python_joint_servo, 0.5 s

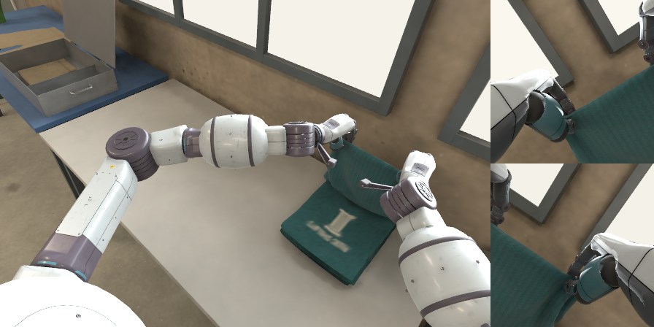R joints 134 34 -87 86 -144 52 -116, 1026 -75 1080, 57 6 -82, 82 10 57, 0, tips 26 51 151, 30 72 155, 6 64 152. L joints 134 38 -87 87 36 -53 64, 1025 138 1081, 57 -3 -82, -82 5 -57, 3, tips 16 -50 151, 27 -72 154, 7 -75 155. Torso joints 274. Base. Camera 239 -185 1709, 53 51 -68, 71 -70 3
right.servo_j([2.336, 0.588, -1.521, 1.495, -2.515, 0.908, -2.018])
right.gripper.move(0.000)
right.move_thumb(0.026, 0.051, 0.151)
right.move_index(0.030, 0.072, 0.155)
right.move_middle(0.006, 0.064, 0.152)
left.servo_j([2.337, 0.668, -1.519, 1.519, 0.631, -0.917, 1.119])
left.gripper.move(0.003)
left.move_thumb(0.016, -0.050, 0.151)
left.move_index(0.027, -0.072, 0.154)
left.move_middle(0.007, -0.075, 0.155)
torso.move(0.274)
base.move(0.000, 0.000, 0.000)

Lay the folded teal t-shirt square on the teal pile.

right.servo_j([2.317, 0.626, -1.526, 1.585, -2.539, 0.951, -1.982])
right.move_thumb(0.026, 0.083, 0.136)
right.move_index(0.029, 0.045, 0.143)
right.move_middle(0.007, 0.057, 0.148)
left.servo_j([2.308, 0.708, -1.512, 1.611, 0.604, -0.959, 1.154])
left.gripper.move(0.000)
left.move_thumb(0.026, -0.082, 0.137)
left.move_index(0.029, -0.048, 0.144)
left.move_middle(0.007, -0.060, 0.148)
